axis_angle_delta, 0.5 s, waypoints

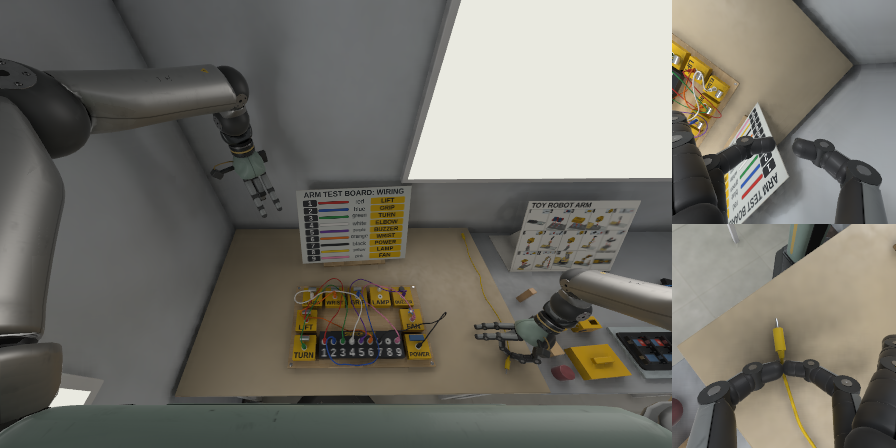R 284 -535 13, -32 34 -88, 56 82 11, 0, tips 0 -10 131, 23 102 129, 0 6 133, -23 102 129. L 659 238 340, 0 -1 -100, 82 57 0, 16, tips 0 18 129, 23 -103 129, 0 -16 131, -23 -103 129. Base. Head 0 49. Camera 134 -2 803, 66 0 -75, 0 -100 0

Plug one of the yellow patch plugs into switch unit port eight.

right position: 2.0 -0.2 5.3; thumb: 0.0 0.9 -0.7; index: 0.0 -1.1 0.9; middle: 0.0 -1.5 -1.1; ring: 0.0 -1.1 0.9
left position: -0.1 0.0 0.0; rotation: -0.95 -0.31 0.08 0.1; gripper: 1.6; thumb: 0.0 0.1 0.0; index: 0.0 0.0 0.0; middle: 0.0 0.0 0.0; ring: 0.0 0.0 0.0
base: 0.0 0.0 0.0
head: 0.1 0.0
